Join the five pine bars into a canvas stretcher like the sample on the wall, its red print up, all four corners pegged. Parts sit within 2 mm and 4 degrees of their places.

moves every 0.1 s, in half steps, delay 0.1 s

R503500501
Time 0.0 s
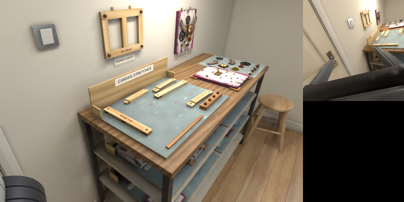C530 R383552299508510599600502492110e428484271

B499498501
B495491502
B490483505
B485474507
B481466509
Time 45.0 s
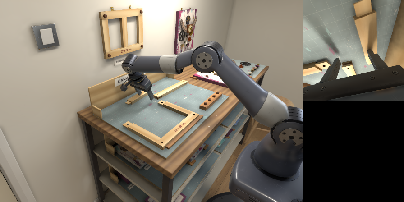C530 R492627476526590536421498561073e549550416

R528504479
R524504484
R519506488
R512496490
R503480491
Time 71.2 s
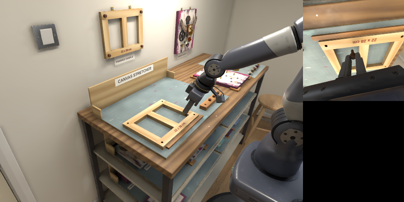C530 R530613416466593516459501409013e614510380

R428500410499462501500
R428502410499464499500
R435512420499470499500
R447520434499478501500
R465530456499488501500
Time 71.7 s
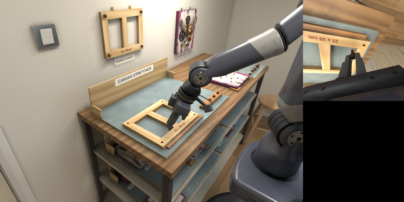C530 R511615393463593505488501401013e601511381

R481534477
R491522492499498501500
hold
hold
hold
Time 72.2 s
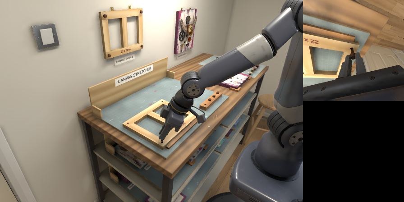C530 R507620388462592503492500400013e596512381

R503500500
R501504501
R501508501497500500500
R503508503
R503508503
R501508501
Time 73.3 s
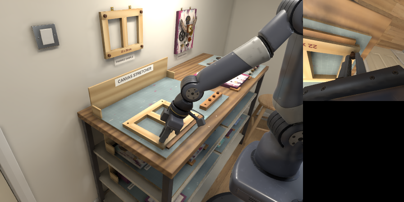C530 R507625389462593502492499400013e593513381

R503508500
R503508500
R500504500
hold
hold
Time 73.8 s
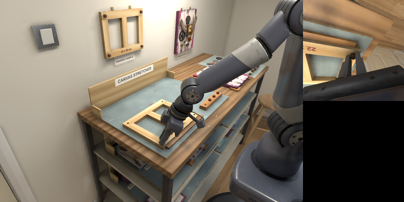C530 R507626388462592502492499400013e592513382

R501500501
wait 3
R501500501500500500515
hold
hold
R500498500
R501490501
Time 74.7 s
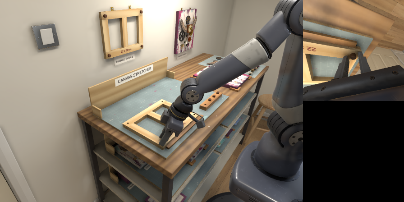C530 R508626389462593502492499400028e592513382

R503468503
R513454515500504500500
R535460541500510500500
R555476567500518500503
R569488584500530500500
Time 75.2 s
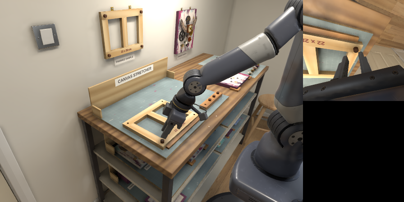C530 R512618395462592504486499401028e603511382

R574496591501536501500
R578500595501540501500
R578502595501540499500
R578500595501540499500
R580500596501540499500
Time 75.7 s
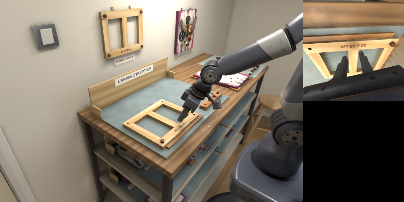C530 R533617419465592517454499411031e614510380

R578500595501538499500
R577500596501540499500
R580500596501540499500
R578500595501540499500
R578500598501540499500
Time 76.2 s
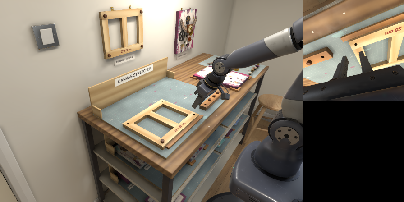C530 R556617447475592529423499436031e615510380

R574502591503536497500
R568504583503530497500
R556508569503520500500
R541516552501512499500
R527516533
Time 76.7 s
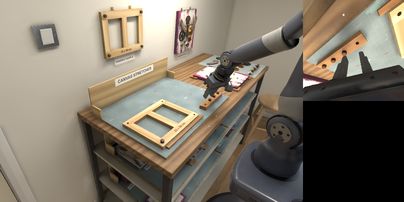C530 R572619466483592534411500455031e612510388

R513510515
hold
hold
hold
R500512500
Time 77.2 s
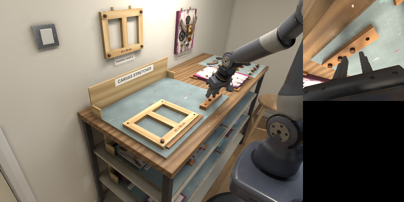C530 R574620468483592535410501456031e611511389

R500524500
R500526500
R500518500500500503476
hold
R500500500500500500500
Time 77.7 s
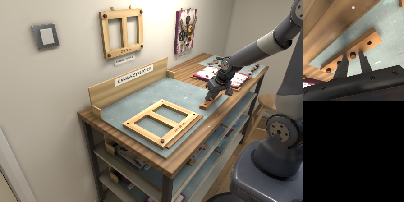C530 R574626468482592535410500456016e609511393

hold
R500500500
hold
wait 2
R501480499
R500458497
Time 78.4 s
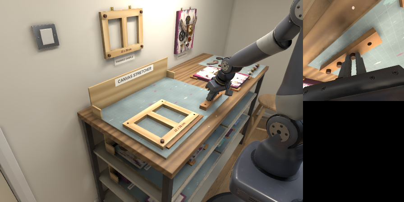C530 R574625468483592535410500456013e610511392

R490444485500494500500
R474444470500488500500
R453464442500478500500
R435486420500468500500
R429500412500464500500
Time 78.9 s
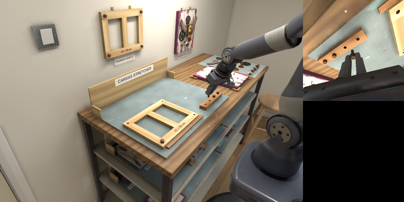C530 R564613456478592532418501442013e615510380

R428504413499464501500
R434510419499466501500
R445518435499472501500
R463530455499482501500
R479534475
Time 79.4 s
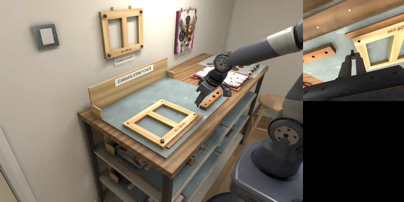C530 R549616438471592526436501423013e616510379

R491524489
hold
hold
hold
R501502501
R503506503497498500500
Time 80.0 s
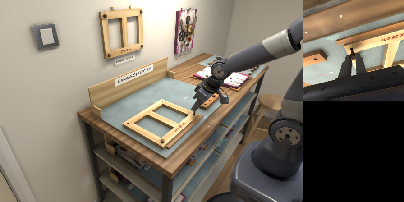C530 R547620436470592525437500422013e614510381

R503508503496498502500
R501508501497500500500
R500508500
R500510500
R500510500
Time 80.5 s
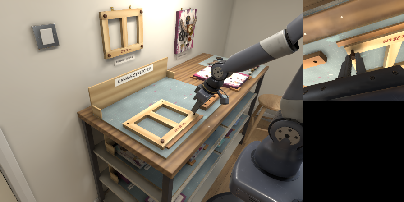C530 R547623436470593523437499422013e612510383

R500508500
R501508501
R503510500
R501510501
R500508500
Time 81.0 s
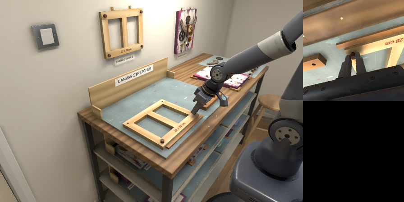C530 R547625436470593523437499422013e610510384

R500506500
hold
hold
R500500500
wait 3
R501500501500500500515
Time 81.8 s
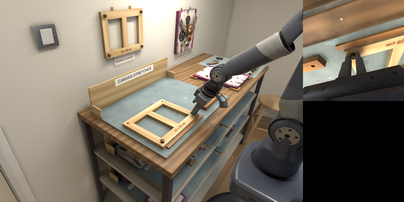C530 R547626436470593523437499422013e610510384

hold
hold
hold
R501490501
R503468503
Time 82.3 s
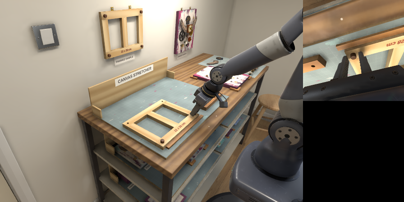C530 R547625437470593523437499422028e610510384

R513454515500506500500
R538460544500516500500
R560476573501528501500
R572490590501536501500
R578498598501540499500
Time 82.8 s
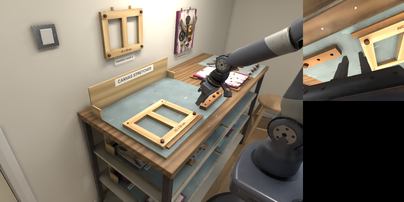C530 R559617450474592528424498435028e615510381

R581500598501540499500
R578502595501538499500
R571504585503536497500
R559508572503528497500
R543514551503516500500
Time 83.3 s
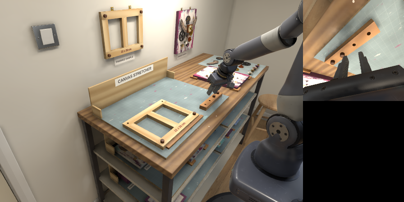C530 R579619475486592536407500464028e611511390

R528518534
R513510518501502499500
hold
hold
hold
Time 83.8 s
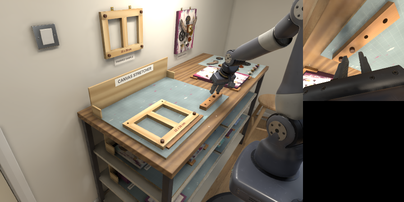C530 R582620478487592537406500465028e611511395

hold
R501514499
R500526497
R501526499
R501516499500500500479
R501508499
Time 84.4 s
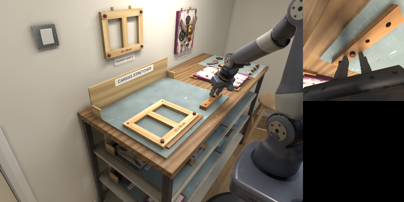C530 R582625478487592537406500465028e610512398

hold
hold
hold
hold
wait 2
R500478500
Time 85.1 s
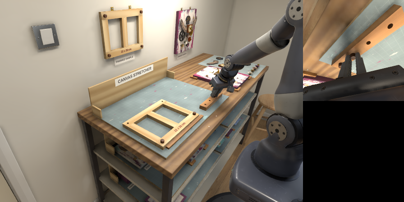C530 R582626478487592537406500465013e609512398

R497456497
R481444488500498500500
R458446477500494500500
R428466463500486500500
R405488449500478500500
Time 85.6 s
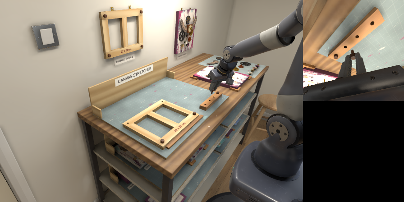C530 R570614471485592536409501459013e611510389

R392498440499474501500
R393500441499472501500
R393500441499470501500
R392502440499468501500
R392502440499468501500
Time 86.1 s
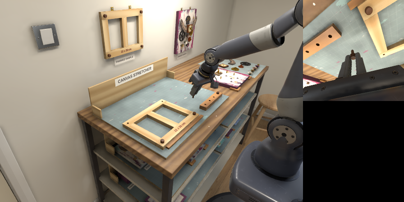C530 R540613455476592530423501436013e607511389

R392500440499468501500
R393500441499470501500
R393500441499470501500
R390500441500468503500
R389500440500468503500
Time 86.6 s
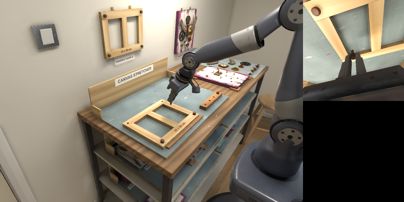C530 R514614441469592523442501419013e595513392

R392500440499470501500
R393500441499470501500
R395500443500470500500
R395502443500470500500
R408508449499476501500
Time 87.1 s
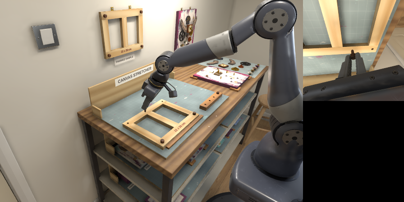C530 R482614424464592512469501405013e577519393

R424518459499484501500
R450528472
R470534483
R490520493500498503500
R499508499
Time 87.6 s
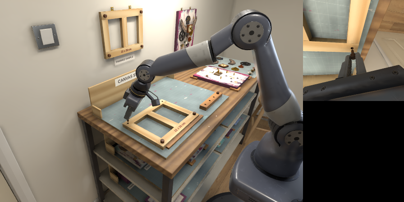C530 R472621418462592510474500403013e566525393

hold
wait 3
R504496501
hold
hold
R503498500
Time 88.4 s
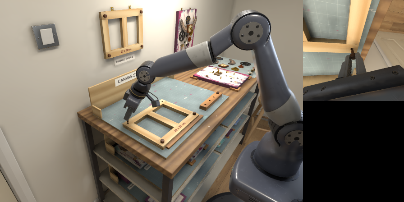C530 R472621418462592510474500403013e567525393

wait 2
R503500500
R501504501497500500500
R501506501
R503508503
R503508500
R503508500
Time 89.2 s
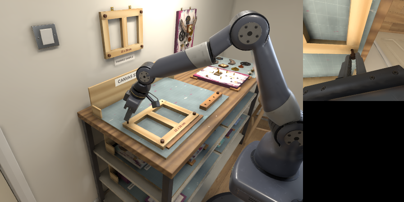C530 R472623419462592509474499403013e566526393

R503508500
R501508501
R501508501
R503506500
R503508500
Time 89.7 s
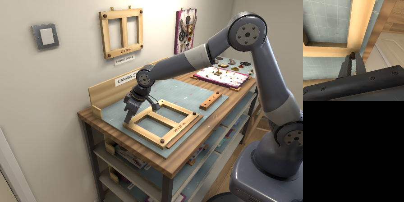C530 R472625419462592509474499403013e565527394

R503508500
R503506500
hold
hold
R503502500500500500515
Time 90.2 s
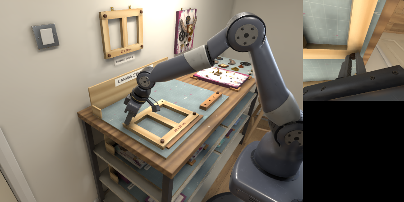C530 R472627419462592509474499403014e565527394

hold
hold
hold
R503486503
R506464503
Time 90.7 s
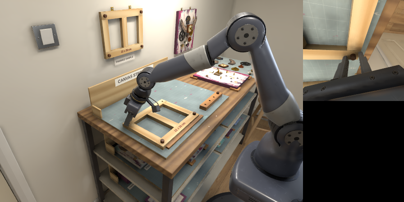C530 R472625419462592509474499403028e565527394

R522452512499504501500
R548460528500506500500
R574474544500512500500
R592488553500520500500
R600496557500526500500
